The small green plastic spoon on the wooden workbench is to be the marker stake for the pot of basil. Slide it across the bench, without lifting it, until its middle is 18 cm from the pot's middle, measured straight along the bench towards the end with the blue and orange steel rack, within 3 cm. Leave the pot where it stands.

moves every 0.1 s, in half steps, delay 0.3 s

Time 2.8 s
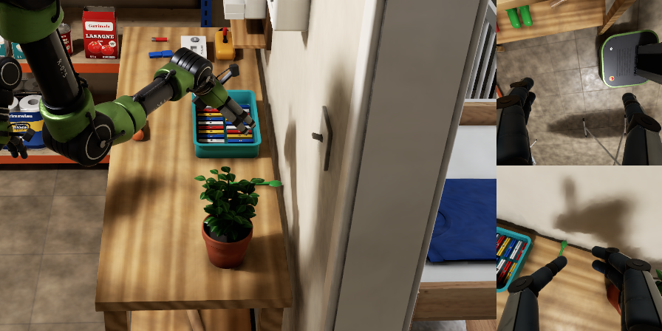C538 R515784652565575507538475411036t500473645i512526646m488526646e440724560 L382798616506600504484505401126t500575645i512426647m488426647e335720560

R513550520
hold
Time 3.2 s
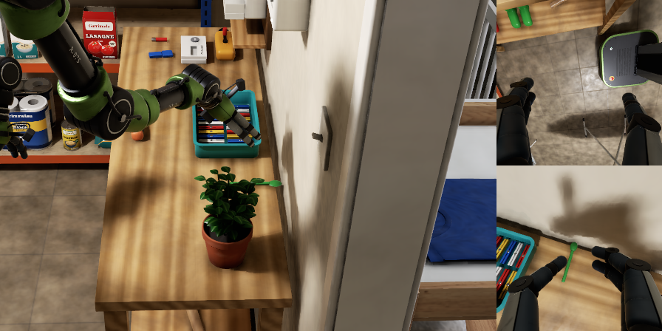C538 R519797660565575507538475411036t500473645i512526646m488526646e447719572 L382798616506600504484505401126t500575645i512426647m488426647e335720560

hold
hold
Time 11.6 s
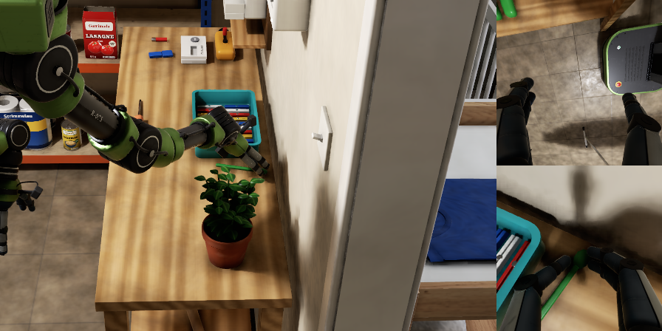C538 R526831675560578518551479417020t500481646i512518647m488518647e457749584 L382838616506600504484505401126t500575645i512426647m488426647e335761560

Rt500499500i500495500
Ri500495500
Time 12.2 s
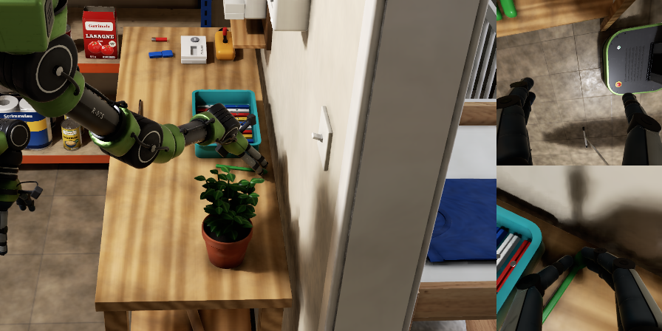C538 R526831675561578515551477417014t500482645i512510647m488518647e457748586 L382838616506600504484505401126t500575645i512426647m488426647e335761560

Rt500506498i500498498m500494498
R496500488500502498500
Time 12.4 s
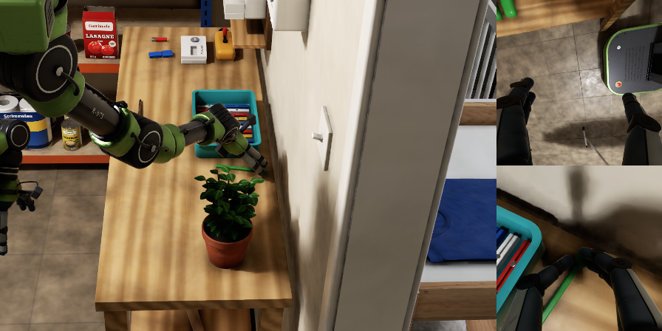C538 R526831675561578515551477417013t500482645i512506647m488518647e457748586 L382838616506600504484505401126t500575645i512426647m488426647e335761560

R492500473500504498500i500498499m500493498
R484498450501508496500
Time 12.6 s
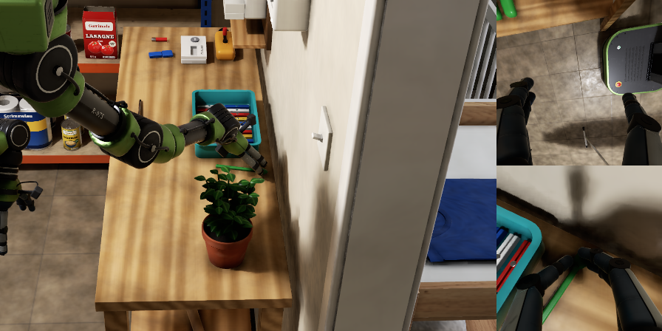C538 R526831675561578515551476417011t500484645i512506646m488517647e457748586 L382838616506600504484505401126t500575645i512426647m488426647e335761560

R477498427501512496500
R472498409501516494500
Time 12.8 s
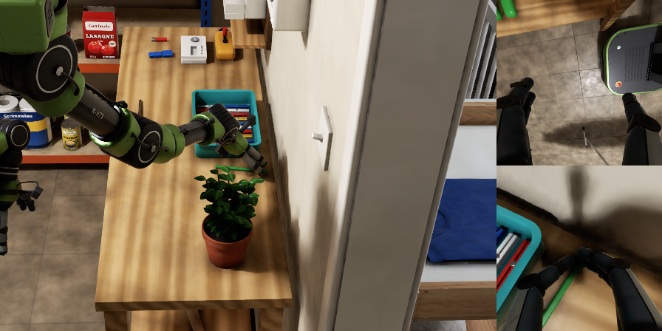C538 R526831675561578515550476417009t500485645i512505645m488517647e456749584 L382838616506600504484505401126t500575645i512426647m488426647e335761560

R470500399501518492500
R470500395501518492500
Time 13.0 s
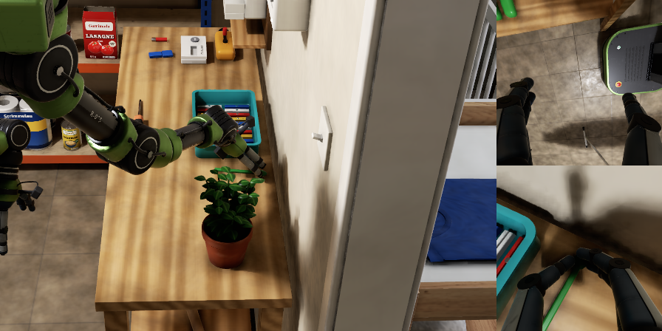C538 R525831671562577514549476416008t500485644i512504645m488517647e453754579 L382838616506600504484505401126t500575645i512426647m488426647e335761560

R467500394501520492500
R468500396501518492500
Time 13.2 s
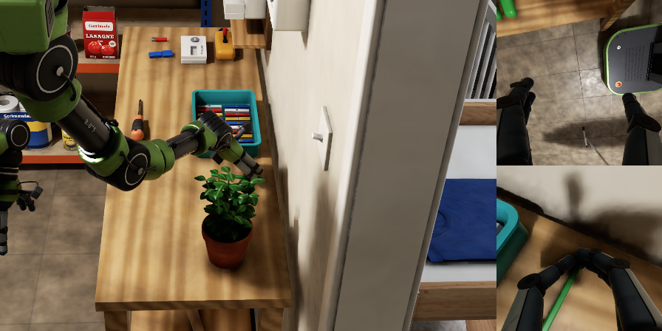C538 R522831661564576510543475413007t500486644i512504645m488516647e448759571 L382838616506600504484505401126t500575645i512426647m488426647e335761560

R471500403501518492500
R475500415501516492500
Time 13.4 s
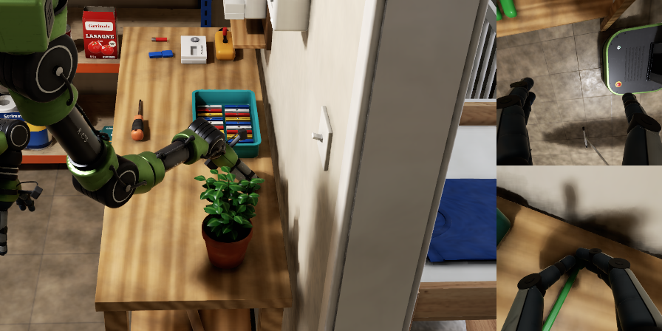C538 R519831653566574507538475411007t500486644i512504645m488516647e443763563 L382838616506600504484505401126t500575645i512426647m488426647e335761560

R481500432501512494500
R486500451501508496500
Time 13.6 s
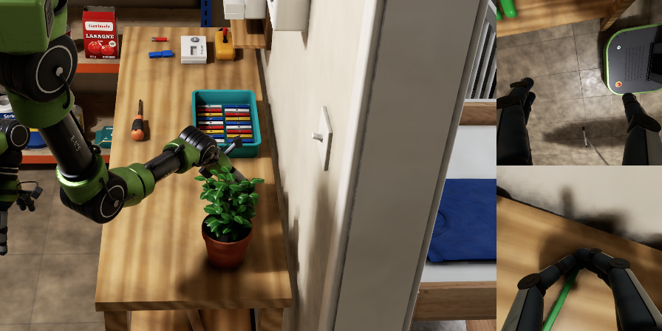C538 R517831645568573504533474409007t500486644i512504645m488516647e438766556 L382838616506600504484505401126t500575645i512426647m488426647e335761560

R492500473
R496500488500504498500
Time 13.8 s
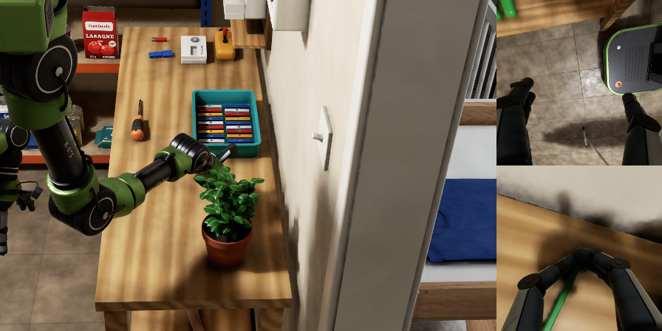C538 R515831639570572502529474408007t500486644i512504645m488516647e435767551 L382838616506600504484505401126t500575645i512426647m488426647e335761561

Rt500503499
hold
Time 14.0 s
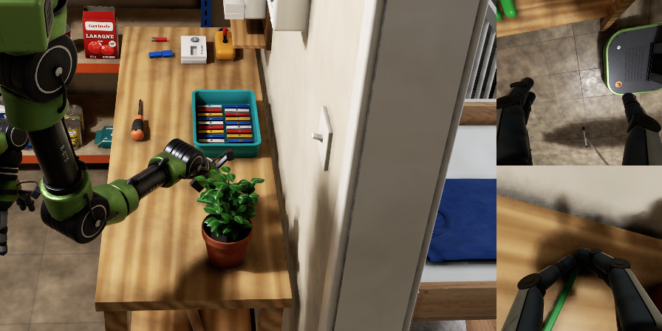C538 R515831636570571501528474407007t500486644i512504645m488516647e433768549 L382838616506600504484505401126t500575645i512426647m488426647e335761561

R497500496
Rm500496498
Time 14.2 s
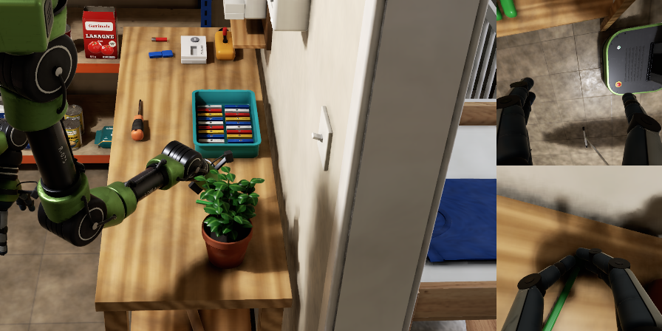C538 R514831636570571501527474407007t500486644i512504645m488516647e433768549 L382838616506600504484505401126t500575645i512426647m488426647e335761561

Rt500496500i500508501m500502499
R497500494t500484501i500523502m500513500
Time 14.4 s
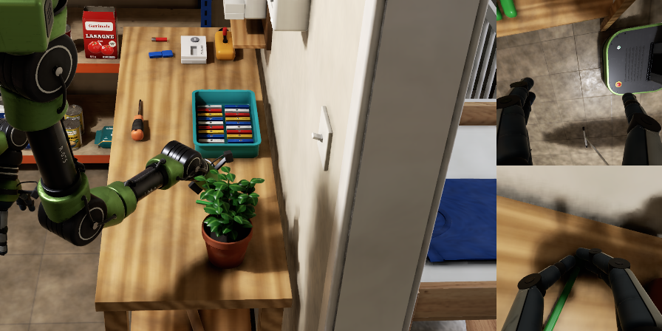C538 R514831635571571500526474407006t500486644i512504645m488516647e433768549 L382838616506600504484505401126t500575645i512426647m488426647e335761561

Rt500476501i500530501m500521500
R497496494t500478501i500527500m500520500
R497492496t500479501i500517500m500513500
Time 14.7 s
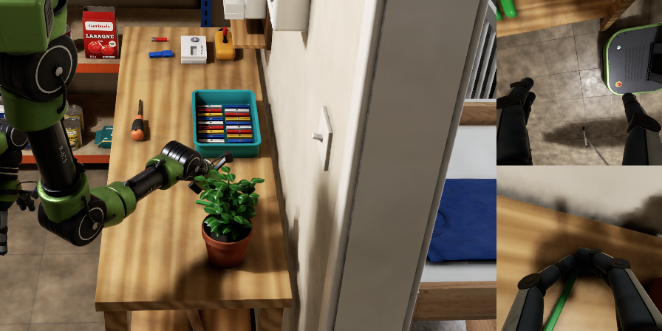C538 R514831635571571500526474407010t500485644i512507646m488517646e433768549 L382838616506600504484505401126t500575645i512426647m488426647e335761561

R497486496t500481501
R496472501500500502500t500484501
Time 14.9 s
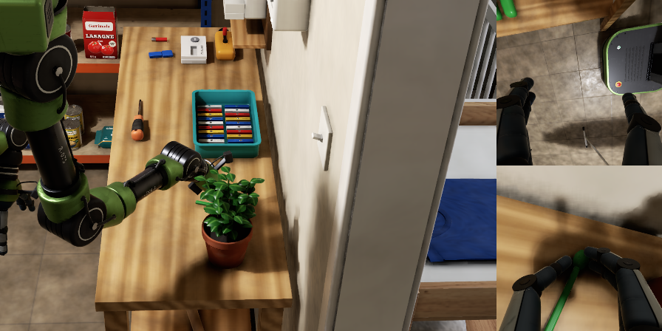C538 R514830635571571500526474407035t500475644i512526647m488529647e433768548 L382838616506600504484505401126t500575645i512426647m488426647e335761561

R494454501502502502500t500488500
R482430503505504503500t500499500
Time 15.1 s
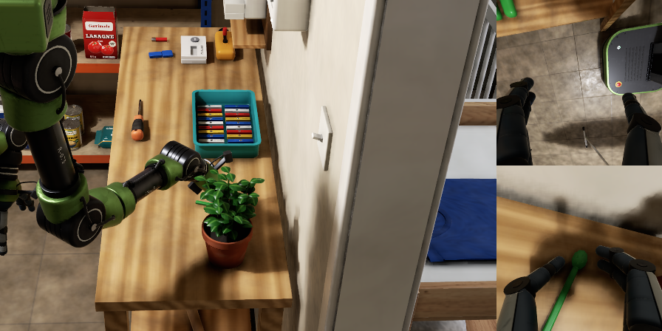C538 R514830635571571500526474407053t500465645i512536647m488537647e432768548 L381838616506600504484505401126t500575645i512426647m488426647e336761561

R468412503505506503500t500506500
R450404506505506503500t500508501
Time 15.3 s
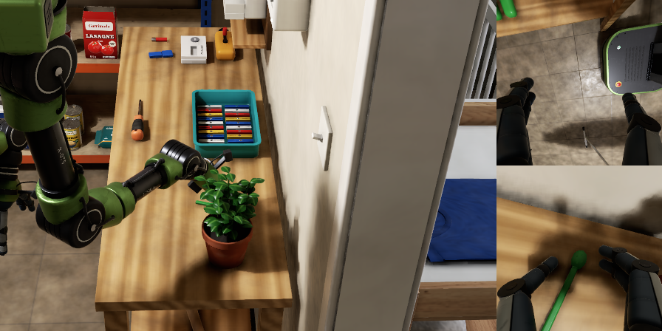C538 R514828635570571500527474407066t500455645i512537647m488537647e432768547 L382838616506600504484505401126t500575645i512426647m488426647e335761561

R437404510505506503500t500507500
R431412511505506503500
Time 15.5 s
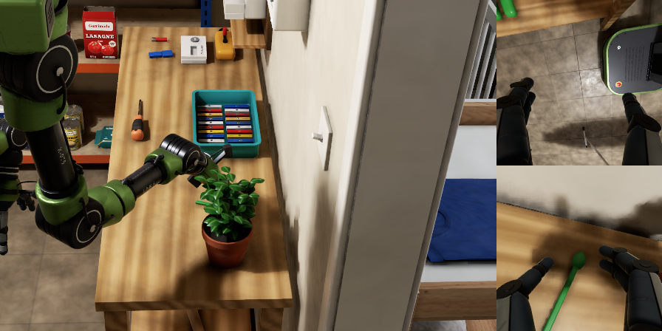C538 R513822635570572500526476406067t500453645i512537647m488538647e431768546 L382838616506600504484505401126t500575645i512426647m488426647e335761561

R431424511505506503500
R441440509505506503500
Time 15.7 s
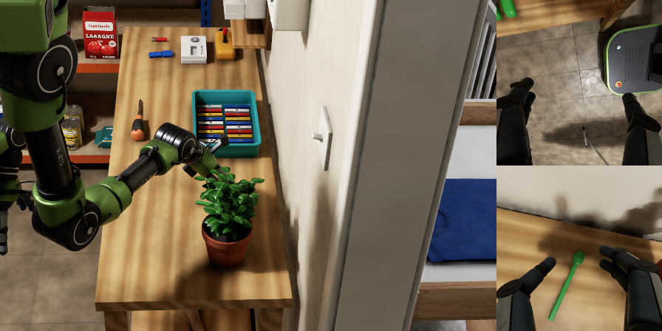C538 R509814636569573500524477406062t500459646i512537647m488538647e429768545 L382838616506600504484505401126t500575645i512426647m488426647e335761560

R453456507505504503500
R470474503
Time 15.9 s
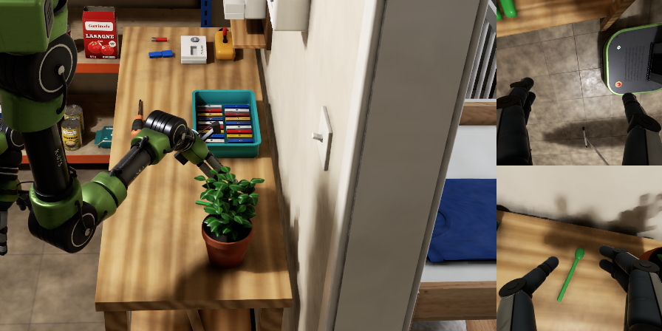C538 R503807637568573500523479405059t500461645i512537647m488538647e428768544 L382838616506600504484505401126t500575645i512426647m488426647e335761561

R484488500
hold
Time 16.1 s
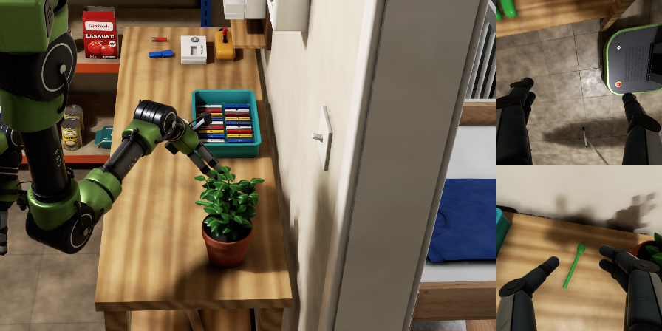C538 R498802638567574500522480404059t500461645i512537647m488538647e428768543 L382838616506600504484505401126t500575645i512426647m488426647e335761561

hold
hold
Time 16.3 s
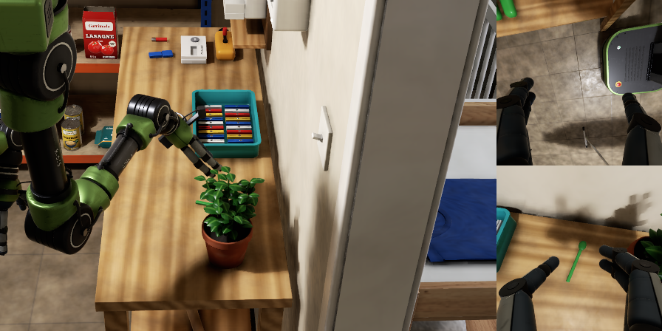C538 R495800638567574501522481404059t500461645i512537647m488538647e427768543 L382838616506600504484505401126t500575645i512426647m488426647e335761561

hold
hold
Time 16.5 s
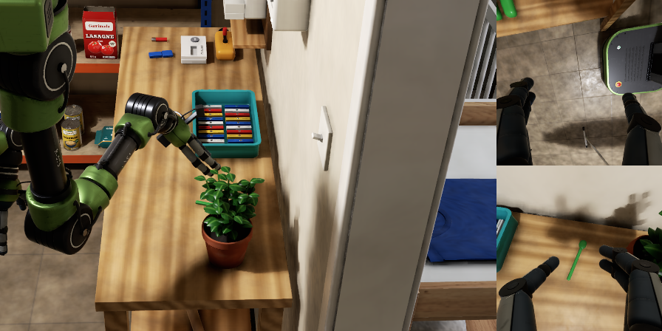C538 R495800638567574501522481404059t500461645i512537647m488538647e427768543 L382838616506600504484505401126t500575645i512426647m488426647e335761561

hold
hold
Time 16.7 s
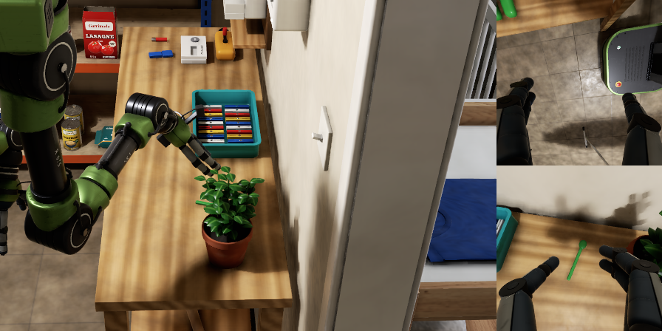C538 R495800638567575501522481404059t500461645i512537647m488538647e427768543 L382838616506600504484505401126t500575645i512426647m488426647e335761561

hold
hold
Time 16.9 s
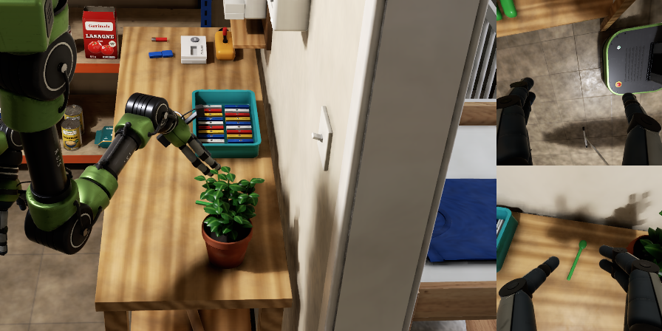C538 R495800638567574501522481404059t500461645i512537647m488538647e427768543 L382838616506600504484505401126t500575645i512426647m488426647e335761561

hold
hold
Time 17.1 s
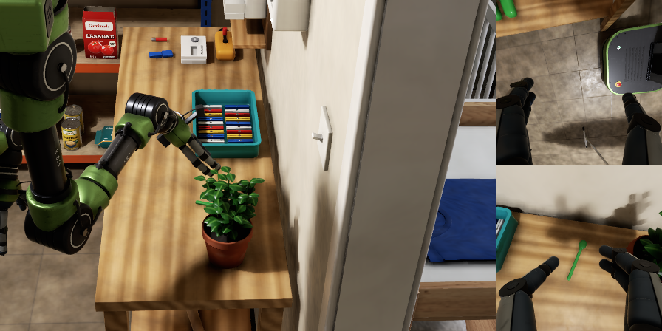C538 R495800638567574501522481404059t500461645i512537647m488538647e427768543 L382838616506600504484505401126t500575645i512426647m488426647e335761561

done
